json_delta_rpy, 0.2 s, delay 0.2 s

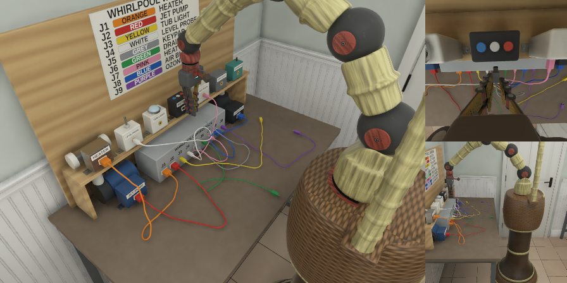R 709 -62 1091, 0 0 -100, 1 -100 0, 16. Base. Camera 1 693 1777, 48 -60 -64, -78 -62 -1

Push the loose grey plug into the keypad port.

{"arm": {"position": {"x": 1.9, "y": -0.1, "z": -0.5}, "grip": 0.00}}
